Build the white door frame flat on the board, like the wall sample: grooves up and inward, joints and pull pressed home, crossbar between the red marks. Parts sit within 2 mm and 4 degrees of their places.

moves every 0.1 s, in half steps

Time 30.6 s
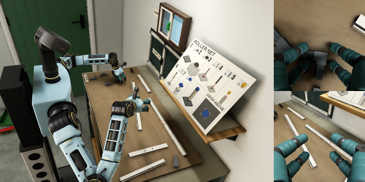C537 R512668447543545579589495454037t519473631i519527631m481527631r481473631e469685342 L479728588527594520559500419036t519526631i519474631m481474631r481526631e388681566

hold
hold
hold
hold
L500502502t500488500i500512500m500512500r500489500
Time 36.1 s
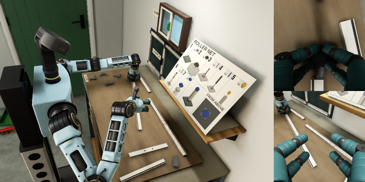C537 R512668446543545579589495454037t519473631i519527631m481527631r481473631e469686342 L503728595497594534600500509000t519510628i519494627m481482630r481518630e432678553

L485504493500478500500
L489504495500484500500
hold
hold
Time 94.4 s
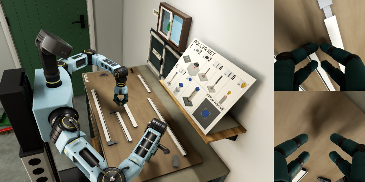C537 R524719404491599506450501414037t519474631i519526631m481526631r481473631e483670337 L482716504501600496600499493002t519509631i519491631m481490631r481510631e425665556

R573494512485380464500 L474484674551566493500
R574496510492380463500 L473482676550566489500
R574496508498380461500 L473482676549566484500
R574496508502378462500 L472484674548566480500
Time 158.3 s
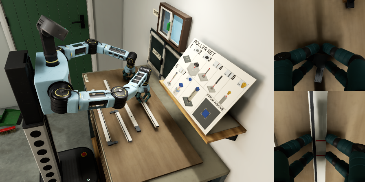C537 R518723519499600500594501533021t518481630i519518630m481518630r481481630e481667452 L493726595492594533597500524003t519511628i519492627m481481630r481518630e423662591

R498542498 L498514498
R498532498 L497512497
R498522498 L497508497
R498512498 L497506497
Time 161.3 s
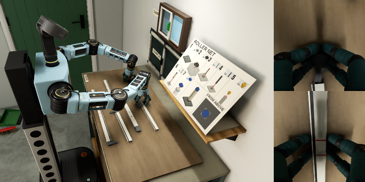C537 R518730519500600500594500533031t518476630i519523630m481523630r481477630e480670452 L494729592491594533597500525003t519511628i519492627m481481630r481518630e425662589

R498478498t500498501i500504501r500497501 L510500500
R495458495t500498501m500503501 L506500499500496500500
R488442491500504500500r500498501 L500500498500490500500
R480440479498516502500 L493500492500482500500
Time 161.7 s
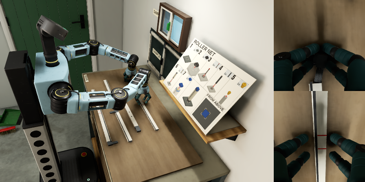C537 R518724518500600500595500532036t518474631i519526631m481526631r481474631e481668451 L495729592490594533596500528003t519511628i519492627m481481630r481518630e426662588

R473450463495536503500 L490500488500474498500r500489497
R474466443493562505500 L487500485500470500500
R478480425490588508500 L487500483500470500500
R483492412490606510500 L487500485500472500500
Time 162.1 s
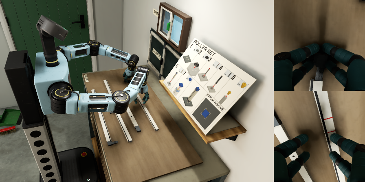C537 R514718510497600497600503500036t518474631i519526631m481527631r481474631e484667443 L493728590486594531591500542003t519511628i519492627m481482630r481519630e427663587

R484496404491616514500 L489502487500478500500
R485498402492622517500e502526416 L492502492500484500500
R485498400494624517500 Lr500488496
R495498403496624518500
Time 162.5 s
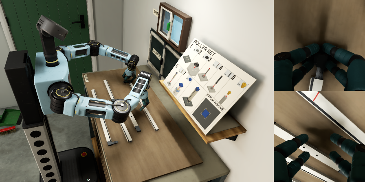C537 R512718497489599498584508447036t518474631i519526631m481527631r481474631e485670430 L493729589484594530587500549003t519511628i519492627m481482630r481519630e427663587

R504498407498624518500 L497500497
R518498412500624518500
R529498416504624519500
R542498421507624516500
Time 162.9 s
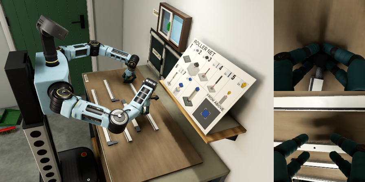C537 R515718482481598511524515404036t518474631i519526631m481527631r481474631e483673415 L493728589483594529587500550003t519511628i519492627m481482630r481519630e427663587

R554498424509624514500
R561498428511624513500
R569498429512626511500
R571502430515626507500
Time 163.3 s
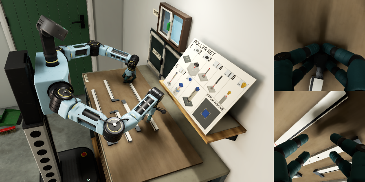C537 R525718472487595528458520411036t518474631i519526631m481527631r481474631e479674403 L493728589483594529587500550003t519511628i519492627m481482630r481519630e427663587

R570506432515624505500
R569510438516618502500
R566508443515608499500
R557504457511588498500
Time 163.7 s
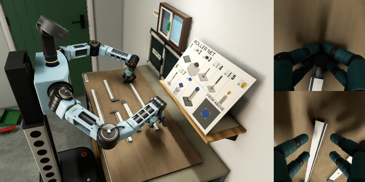C537 R537719462507592538414525455036t518474631i519526631m481527631r481474631e474674394 L493728589483594529587500550003t519511628i519492627m481482630r481519630e427663587

R545500471509564498500
R528500486
R515500495502518498500
hold
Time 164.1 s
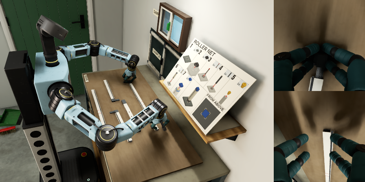C537 R542719460515591538407526475036t518474631i519526631m481527631r481474631e473674392 L493728588483594529587500550003t519511628i519492627m481482630r481519630e427663587

R500498500
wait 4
R497498503
hold
hold
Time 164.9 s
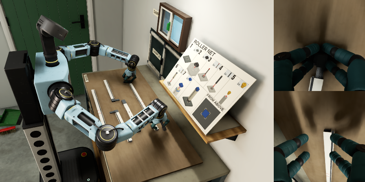C537 R542719460516591538407526475036t518474631i519526631m481527631r481474631e473674392 L493728588483594529587500550003t519511628i519492627m481482630r481519630e427663587

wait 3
Lt500501500i500499501m500510497r500489497
Lt500506502i500493503m500504499r500495499
Lt500511502i500486503m500497500r500503500
Lt500512502i500484503m500494501r500506501
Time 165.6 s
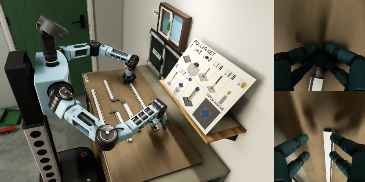C537 R542719460516591538407526475036t518474631i519526631m481527631r481474631e473674392 L493728588483594529587500550019t519519630i519484629m481480630r481520630e427663587

Li500488502m500493501r500507501
L498498500m500494501r500507501
Lm500494501
L498498502r500505500
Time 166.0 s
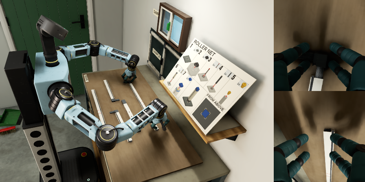C537 R542719460516591538407526475036t518474631i519526631m481527631r481474631e473674392 L493728588483594529587500550033t519525631i519475631m481474631r481526631e427663587

L498490502
L496478501r500501500
L496468499m500501500r500498500
L496464499
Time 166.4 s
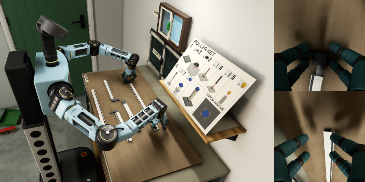C537 R542719460516591538407526475036t518474631i519526631m481527631r481474631e473674392 L492725589483594529587500550033t519525631i519475631m481473631r481527631e427662587

L498472500m500502500r500498500
hold
hold
hold
hold
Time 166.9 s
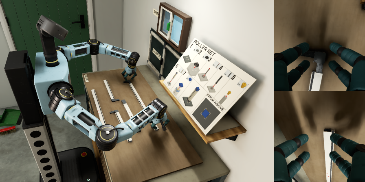C537 R542719460516591538407526475036t518474631i519526631m481527631r481474631e473674392 L493723588483594529587500550034t519525631i519475631m481474631r481526631e427660587

hold
hold
L496500501
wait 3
Rt500505500i500495500m500494500r500505500 L498498502491504494500t500495500i500505500m500506500r500495500
R498502502 L497498503476508489500
R496514501t500505500i500495500m500494500r500505500 L496500507450514477500m500506500r500495500
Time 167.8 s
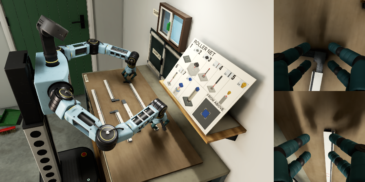C537 R542719460516591538407526475029t518478631i519523631m481523631r481477631e473674392 L493723589486595526588500548027t519521631i519478631m481478631r481522631e425661589

R496528501t500505500i500495500m500494500r500505500 L496502509427520467500t500495500i500505500m500506500r500495500
R496536499t500505500i500495500m500494500r500505500 L497510512418524463500i500505500m500506500r500495500
R496538499t500505500i500495500m500494500r500505500 L499520512420522464500t500496500m500506500r500495500
R496534499t500505500i500495500m500494500r500505500 L500526510439516472500t500495500i500505500m500506500r500495500
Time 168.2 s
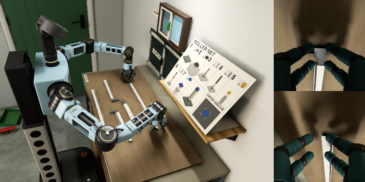C537 R542724460516591538407526475018t518483631i519518631m481516631r481482631e472676392 L493725589503599489593502538017t519516631i519483631m481485631r481517631e414664597

R498528500t500505500i500495500m500494500r500505500 L501528506461510481500i500505500m500506500r500495500
R497518503t500505500i500495500m500495500r500505500 L500520498480506489500t500495500r500495500
R496510509t500504500i500495500r500505500 L502512490t500496500i500505500r500495500
R493502511t500502499i500496498m500495498r500504498 L504504482t500497499i500505499m500506498r500495499
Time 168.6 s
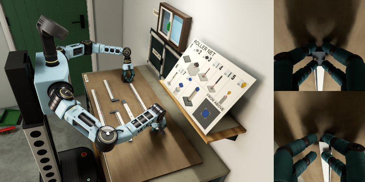C537 R541728460516591538407526475006t518489631i519512631m481511631r481488631e472677392 L493728589510595471594500533007t519511631i519488631m481490631r481511631e411668598

R493500511t500506498i500491497m500490496r500509497 L504502480t500499500i500502500m500500499r500498500
R494498509t500508497i500488495m500487494r500513495 L505500479m500499500
R494498509t500507497 L505500477
R493498511500500500500t500497502i500504503m500504502r500498502 L506498475t499500501
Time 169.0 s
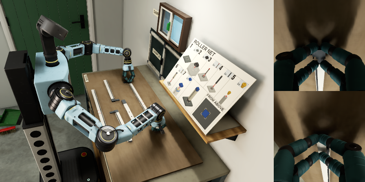C537 R541728461516591537407526475000t518493630i519505629m481505629r481493629e472677393 L494728587510595472594500533002t520509630i519491631m481491631r481509631e412668598

R493498513i500506503 L507498471
R493500515t500498501i500507503 L507500471i500500501
R492500517i500507503 L509500467t498501501
R491500521i500508504r500499500 L510500463t498502501
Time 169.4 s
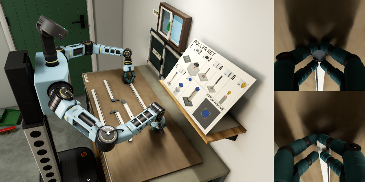C537 R541728461516592536407526475000t518490631i519505629m481509631r481491631e472677393 L495728585510596473594500534002t520509631i519490631m481491631r481509631e413668597

R491500523i500510504m500501500 L511500461
Ri500511505 L510500463t497502500
R490500525i500512505
Ri500513505
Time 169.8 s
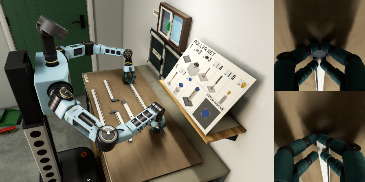C537 R541728462517592535407526475000t518490631i519505629m481509631r481490631e473677393 L496728582509596473594500533002t519510631i519491631m481491631r481509631e414668597

Ri500514506 L505500479
R492500517i500515506 L503500484t497501501i500498501
R493500511i500516506 L500500490
R497500503i500517506 L498500498i500497501
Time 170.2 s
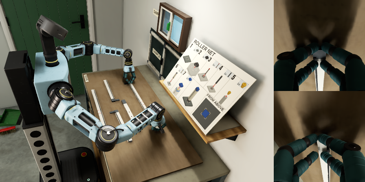C537 R541728462517592536407526475000t518490631i519506630m481510631r481490631e473677393 L496728582509596473594500533002t519510631i519492631m481490631r481509631e414668597

R499502496i500517505 L495500503t497500500
R503504488i500517505 L493500511i500497501
R504504482 L492500517
R504502480 L492500519
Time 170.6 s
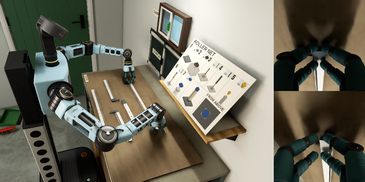C537 R541727461516591537407527475008t518490631i519514633m481510631r481490631e472677393 L495728584510595471594500533004t516510631i519490631m481490631r481509631e413668597

R504504480i500509502 L492500517t501500500
Ri500507502 Lt502500500
Ri500505501
R499506494i500504501
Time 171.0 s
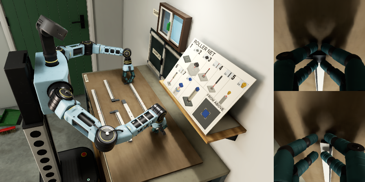C537 R542727459516591537407526475009t518490631i519516633m481510631r481490631e472677392 L494728586510595471594500533004t518510631i519490631m481490631r481509631e412668598

Ri500502500
Ri500501500 Lt501500500i500499500
Ri500501500
R498502498t500494500i500507500m500506500r500494500 L498498500t500506500i500493500m500494500r500506500
R498492498t500483500i500519499m500517500r500483500 L498490500t500519499i500480499m500483500r500517500
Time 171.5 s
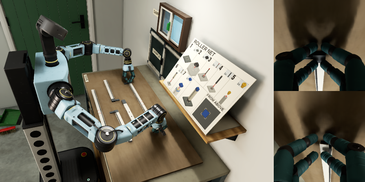C537 R542727458516591537407526475009t518489631i519514632m481511631r481489631e472677392 L494728586510595471594500533006t519511631i519489631m481489631r481510631e412668598

R497478497i500522499 L498478500t500522499i500478499
R488458499498500502500i500521499 L495460497t500513500i500486500r500512500
R473446502496500501500i500509499 L488446491502500500500t500502500i500497500
R443450508489496504500i500496500 L468446477506500501500i500502500
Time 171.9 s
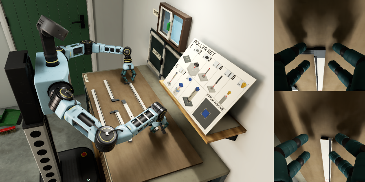C537 R541723458515592536407526475046t518474631i519535631m481526631r481474631e472675391 L494724585510595471594500533043t518529631i519470631m481474631r481526631e411667599

R411464513482494506500i500492500 L445456461511500505500t500497500i500503500
R375478517475492511500 L415474438517500506500
R348488521468492513500i500496500 L392486423523500507500
R333496524466492515500 L375500409526500510500
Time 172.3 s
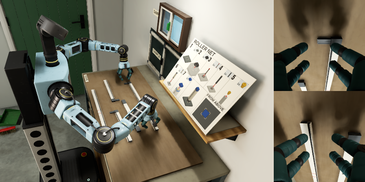C537 R525718460511596526407519470039t518473631i519528631m481526631r481473631e470673387 L484719578508598479594499533037t518527631i519473631m481473631r481526631e404664603

R327506523464492515500 L367510405528500510500
R336516521466494515500i500499500 L373518408526500512500
R351522518468496513500 L385520417524500511500e482496506
R382518515475496513500 L410514435519500508500
